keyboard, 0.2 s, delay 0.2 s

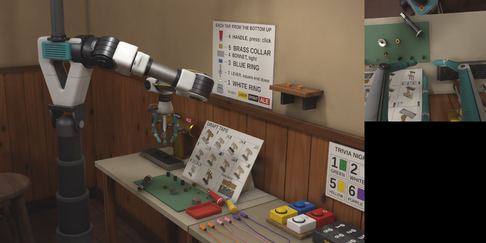R -84 696 2282, 0 100 0, 1 0 100, 51, tips 0 -32 200, 28 16 199, -28 16 200. Base. Camera 882, 0 25 97, 100 0 0

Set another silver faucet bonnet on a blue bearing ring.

> d9 f22 s42 q7 x1
